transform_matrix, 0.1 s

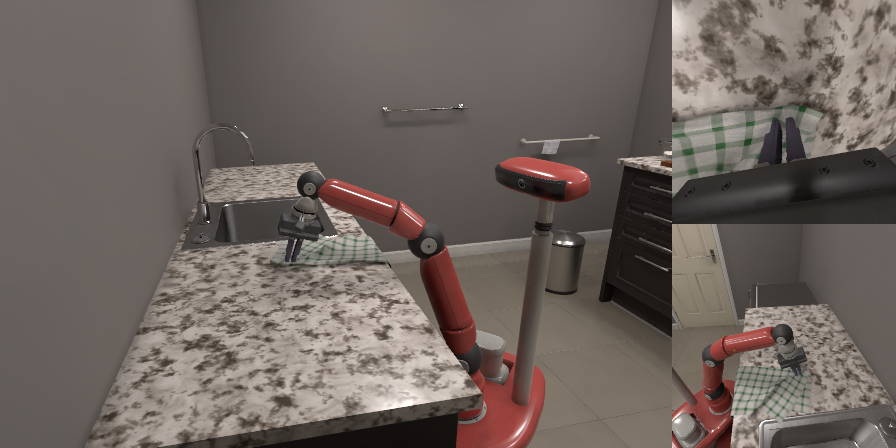R 289 -438 928, 15 -28 -95, 70 -65 30, 7. Camera 1134 317 1415, -77 -54 -33, -57 82 -3
matrix: 0.697 0.702 0.146 0.289 0.710 -0.647 -0.278 -0.438 -0.101 0.297 -0.949 0.928; gripper: 0.007

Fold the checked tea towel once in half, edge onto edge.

matrix: 0.654 0.734 0.181 0.317 0.747 -0.592 -0.302 -0.444 -0.114 0.333 -0.936 0.924; gripper: 0.009
